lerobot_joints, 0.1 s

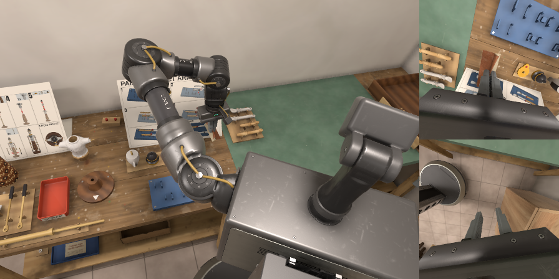R joints 125 55 -127 119 -74 13 -87, 443 -394 232, 0 0 -100, 84 -55 0, 30. L joints 111 51 -118 121 -73 5 17, 441 346 180, -1 0 -100, -63 78 1, 2. Torso joints 744. Base. Camera -247 162 1047, 58 16 -80, 33 -94 5
{"right_j1.pos": 124.7, "right_j2.pos": 55.1, "right_j3.pos": -126.7, "right_j4.pos": 118.9, "right_j5.pos": -74.4, "right_j6.pos": 13.4, "right_j7.pos": -87.5, "right_grip.pos": 27, "left_j1.pos": 111.1, "left_j2.pos": 50.5, "left_j3.pos": -118.5, "left_j4.pos": 121.5, "left_j5.pos": -73.3, "left_j6.pos": 5.4, "left_j7.pos": 17.2, "left_grip.pos": 2, "t1.pos": 744.3, "forward.pos": 0.0, "left.pos": 0.0, "turn_left.pos": 0.0}

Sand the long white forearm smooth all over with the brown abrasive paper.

{"right_j1.pos": 124.7, "right_j2.pos": 55.0, "right_j3.pos": -126.7, "right_j4.pos": 118.9, "right_j5.pos": -74.3, "right_j6.pos": 13.4, "right_j7.pos": -87.5, "right_grip.pos": 27, "left_j1.pos": 111.1, "left_j2.pos": 50.5, "left_j3.pos": -118.5, "left_j4.pos": 121.3, "left_j5.pos": -73.2, "left_j6.pos": 5.5, "left_j7.pos": 17.0, "left_grip.pos": 5, "t1.pos": 744.3, "forward.pos": 0.0, "left.pos": 0.0, "turn_left.pos": 0.2}
